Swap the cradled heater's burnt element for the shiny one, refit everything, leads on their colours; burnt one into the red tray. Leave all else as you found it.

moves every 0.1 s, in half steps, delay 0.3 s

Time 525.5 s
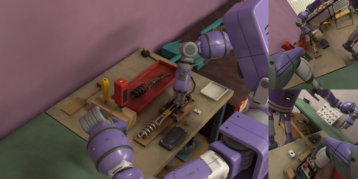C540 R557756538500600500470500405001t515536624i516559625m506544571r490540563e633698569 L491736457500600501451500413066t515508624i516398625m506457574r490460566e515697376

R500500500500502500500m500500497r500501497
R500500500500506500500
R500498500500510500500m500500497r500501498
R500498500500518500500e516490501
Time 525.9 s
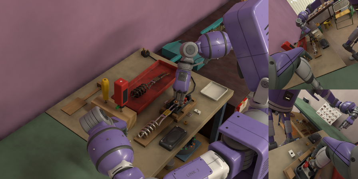C540 R557756538500600500469500405001t515536624i516559625m506544568r490540559e633698569 L491736457500600501451500413066t515508624i516398625m506457574r490460566e515697376

R500500500500530500500m500501497r500501499
R500500500500542500500
R500500500500550500500
R500500500500554500500e537484501
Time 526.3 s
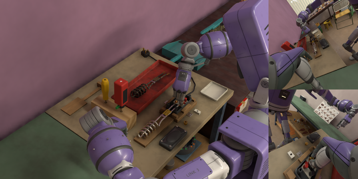C540 R557756538500600500462500408001t515536624i516559625m506544565r490542557e635698570 L491736457500600501451500413066t515508624i516398625m506457574r490460566e515697376

R501500502500556500500
R501500502500556500500
R500500500500556500500
R500500500500558500500e515474497
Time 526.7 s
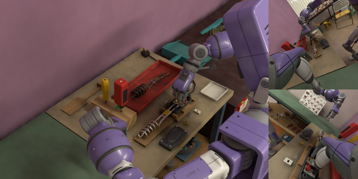C540 R557756538500600500432500427001t515536624i516559625m506545563r490542556e642695570 L491736457500600501451500413066t515508624i516398625m506457574r490460566e514698376

R500500500500558500500
R500500500500556500500
R500500500500556500500
R498500501500556500500t507528487r500501499
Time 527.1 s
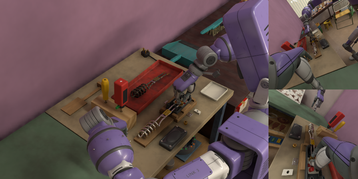C540 R557756538500600500408500461001t514536624i516559625m506545563r490542556e648691570 L491736457500600501451500413066t515508624i516398625m506457574r490460566e514698376

R498500501500554500500
R498500501500534500500
hold
R498500501500502500500
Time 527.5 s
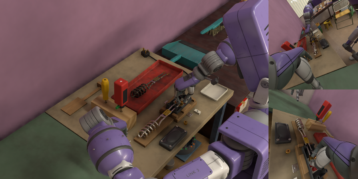C540 R557756538500600500400500501001t514536624i516559625m506545563r490542556e647691570 L491736457500600501451500413066t515508624i516398625m506457574r490460566e514698376

R500500500500500500500
hold
hold
hold
hold
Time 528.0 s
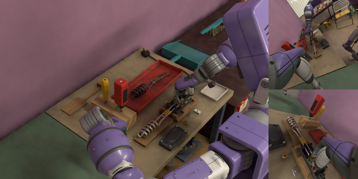C540 R557756538500600500401500516001t513536624i516559625m506545562r490543555e646691570 L491736457500600501451500413066t515508624i516398625m506457574r490460566e514698376

R500500500500502500500t509532484i506470484
R500500500500504500500t509535482i506467482
R500500500500510500500t510535482
R498500501500518500500i507467482
R498500501500522500500t510535481
R500500500500522500500
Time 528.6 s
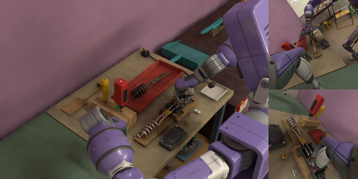C540 R557756538500600500402500518001t513536624i516559625m506545562r490543555e646692570 L491736457500600501451500413066t515508624i516398625m506457574r490460566e514698376

R500500500500524500500
R498500494498522501500
hold
R497500492499504498500
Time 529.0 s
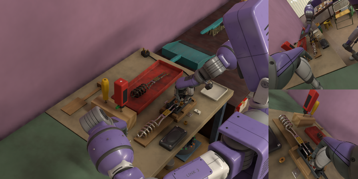C540 R557756539500600501406500533000t515537623i516557624m506545562r490543555e644692570 L491736457500600500451500413066t515508624i516398625m506457574r490460566e514698376

hold
hold
R499500498500500500500
hold
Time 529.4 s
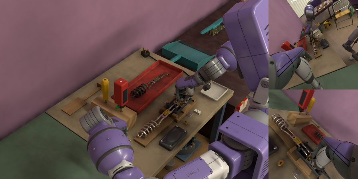C540 R557756539500600500409500541000t514538623i516557624m506545562r490543555e642693570 L491736457500600500451500413066t515508624i516398625m506457574r490460566e514698376

Rt507530484i507470482
Rt507522489i505475485
hold
Rt509521489i505476485
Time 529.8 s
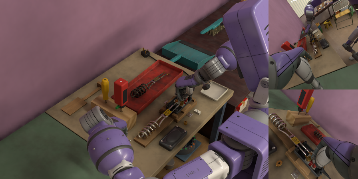C540 R557756540500600501409499542000t512549618i517550622m506545562r490543555e642693570 L491736457500600500451500413066t515508624i516398625m506457574r490460566e514698376

Rt510514492i504482489m500499501r500500501
Rt507498500i501497499m500499505r500498505
Rt505480506i498515505m500499506r500498508
Rt505475506i498520506m500499507r500499507
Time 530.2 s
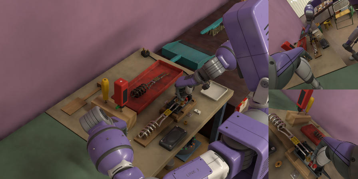C540 R557756540500600501409499542000t509554617i518546620m506546562r490543555e642693570 L491736457500600500451500413066t515508624i516398625m506457574r490460566e514698376

Ri499522505m500500506r500499506
Ri499512502m500500503
Rt502495501i499505501m500500502
Rt501499501m500500502
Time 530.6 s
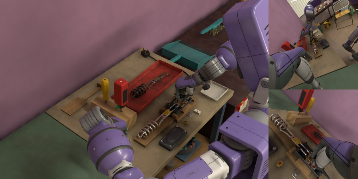C540 R557756539500600501409500542002t511535622i517561626m506544569r490541563e642693570 L491736457500600501451500413066t515508624i516398625m506457574r490460566e515698376

hold
Ri498503499m500500502
R498500501t500501500i497503499
R499498498500498500500
R498496497500474500500
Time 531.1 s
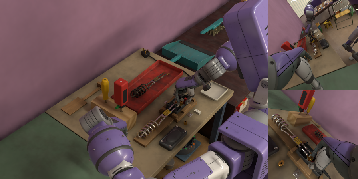C540 R557756538500600500409500541012t514527624i516565626m506544573r490540566e642693570 L491736457500600501451500413066t515508624i516398625m506457574r490460566e515698376

R499498498499438498500t501501500
R500500500497418499500e538478498
R500498500498420501500i500499501
R498498501499424503500
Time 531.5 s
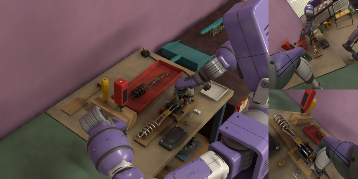C540 R557756538500600501406500534012t514528624i515565625m506544574r490540566e643693570 L491736457500600501451500413066t515508624i516398625m506457574r490460566e514698376

R498498501499426503500
R498498501499426503500
R500500500500424500500e473542504
R500500500500414500500
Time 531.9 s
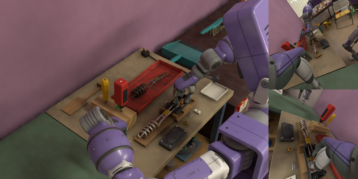C540 R557756538501600500403501477011t515529624i515567626m506544574r490540566e648689570 L491736457500600501451500413066t515508624i516398625m506457574r490460566e515698376

R500502500498414501500
R500504500498444501500t497497501
hold
Rt498496501
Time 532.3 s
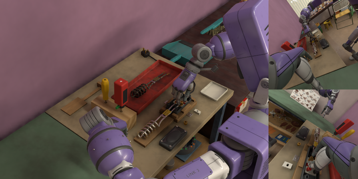C540 R557755538500600500431500428009t517531624i515566627m506544574r490540566e643696570 L491736457500600501451500413066t515508624i516398625m506457574r490460566e515698376

hold
R500502500
Rt501497501
hold
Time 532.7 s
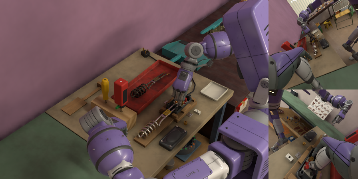C540 R557756538500600500451500413011t513529624i515566627m506544574r490540566e638698570 L491736457500600501451500413066t515508624i516398625m506457574r490460566e514698376

Rt502499500i501497500
Rt502506500i501491500
R503502501
Ri501491500
R502500499500502500500t500505500i500496499
Rt501507498i502487497
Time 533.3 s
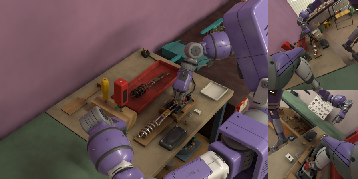C540 R557756538500600500451500413009t514530624i515563627m506544574r490540566e638698570 L491736457500600501451500413066t515508624i516398625m506457574r490460566e514698376

Rt502519493i504476491m500500497r500500498
Rt504529487i507466484r500500497
R501500502500502500500t504531485i508464481m500500497
R501500502500504500500t503530486i507465482m500500497r500500497
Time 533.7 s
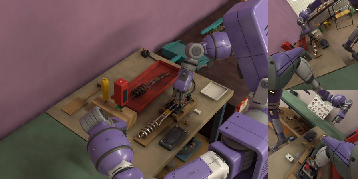C540 R557756538500600500450500413003t515534625i515560627m506544574r490540566e638698570 L491736457500600501451500413066t515508624i516398625m506457574r490460566e514698376

R501500502500508500500m500500497r500500497
R501500502502514499500m500500497
R501500502502524499500m500500497r500500497
R501498502500534500500
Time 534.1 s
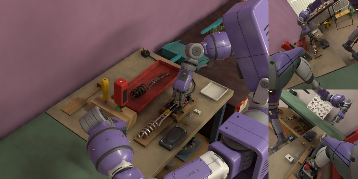C540 R557756538500600499449500414001t515535624i516558627m506544571r490540563e639699570 L491736457500600501451500413066t515508624i516398625m506457574r490460566e514698376

R501498502500542500500t505530486m500500497r500501497e532482500
R499500503500546500500
R499500503500548500500t508530486m500500497r500501498
R501498504500548500500
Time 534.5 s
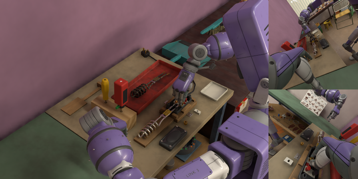C540 R557756538500600500435500424001t513535624i516558627m506544567r490541559e642698570 L491736457500600501451500413066t515508624i516398625m506457574r490460566e514698376

R501498504503546501500
R501500504503548501500t511530486m500501499r500501499
R501500504500548500500
R501500504500548500500e502490499
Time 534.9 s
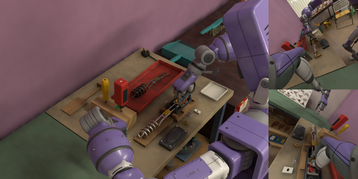C540 R557756537500600499413500450000t510536624i517558627m506544564r490542557e647694570 L491736457500600501451500413066t515508624i516398625m506457574r490460566e515698376

R502500503502548499500t512530486
R502500503502536499500
R501500504500518500500
Rt514530486
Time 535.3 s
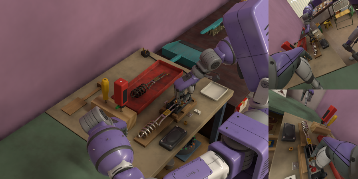C540 R557756537500600499401500483001t510536624i517558627m506545563r490543556e649692570 L491736457500600501451500413066t515508624i516398625m506457574r490460566e515698376

hold
R500500500500500500500
hold
Rt514531486i506468483
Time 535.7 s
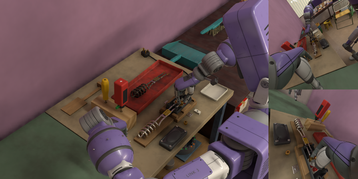C540 R557756537500600499400500499001t510535624i517557627m506545563r490543556e648693570 L491736457500600501451500413066t515508624i516398625m506457574r490460566e514698376

hold
hold
R500500500500500500500
hold
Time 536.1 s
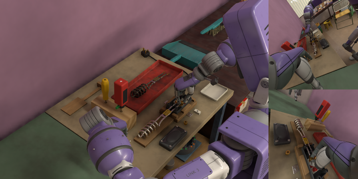C540 R557756537500600499400500499001t511535624i517557627m506545563r490543556e648693570 L491736457500600501451500413066t515508624i516398625m506457574r490460566e515698376

Rt514532485i507469485
hold
Rt510522492i504479492
Rt502505499i501495499
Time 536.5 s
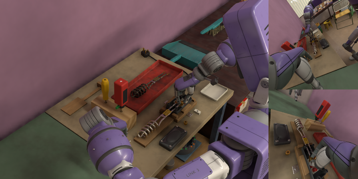C540 R557756537500600499400499498002t512534624i516557626m506545563r490543556e648693570 L491736457500600501451500413066t515508624i516398625m506457574r490460566e514698376

Rt499499500i500500499
Rt499498500i500501500
Ri500501499
Rt501498500i500502500
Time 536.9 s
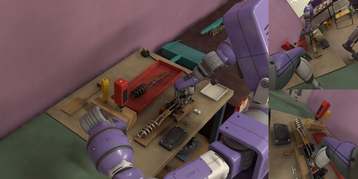C540 R557756537500600499400500498003t513534624i516558627m506545563r490543556e648693570 L491736457500600501451500413066t515508624i516398625m506457574r490460566e514698376

Rt502494500i499507499m500500502r500499502
Rt503492500i499508499m500498506r500499505
Rt504492500i499505499m500499504r500497506
Rt505493501i500501500m500499507r500498506
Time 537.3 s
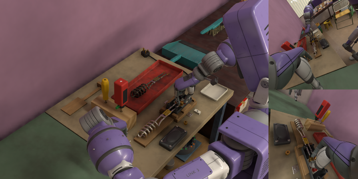C540 R557756537500600499400500499005t511532624i516560626m506545563r490543556e648693570 L491736457500600501451500413066t515508624i516398625m506457574r490460566e515698376

Rt505493501m500500505r500499505
Rt505493501i500498500m500500505r500500504
Rt506493502
Rt506492502m500500502
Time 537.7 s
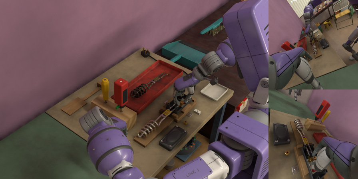C540 R557756538499600499400499498011t512529623i515567625m507544568r490540562e648693570 L491736457500600501451500413066t515508624i516398625m506457574r490460566e514698376

R502496499
R501478502502500499500t502498501
R503464501502492499500t498504500
R503472491500472500500t497506500
